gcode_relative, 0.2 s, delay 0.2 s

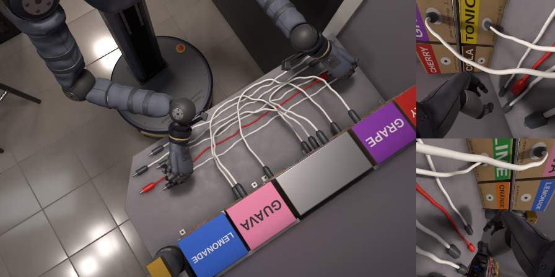R 493 -255 66, -6 -70 -71, 99 -13 5, 15, tips 15 26 124, 15 68 125, 6 44 74, -10 40 66, -21 39 59. L 579 393 67, 12 70 -71, -99 12 -5, 14, tips 15 -26 124, 15 -67 125, 6 -44 74, -10 -40 66, -22 -40 59. Camera 637 -229 1117, -15 13 -98, 64 76 0

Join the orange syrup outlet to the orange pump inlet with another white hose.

T1 G91 G1 X0.0 Y0.0 Z0.0 A0.0 B0.0 C0.0 S15.1
T2 G91 G1 X0.5 Y0.6 Z-0.6 A0.0 B0.0 C0.0 S14.2
